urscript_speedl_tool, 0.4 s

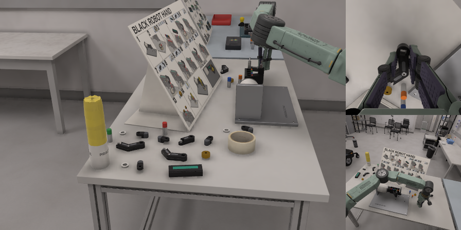R 390 540 1648, 0 100 -1, 46 -1 -89, 20. Base. Camera 609, -1 43 90, 100 2 0

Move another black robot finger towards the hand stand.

speedl(in_tool([0.030, -0.008, 0.014, 0.00, 0.00, -0.10]), a=5)
rq_move(255)
set_base([0.000, 0.000, 0.000])
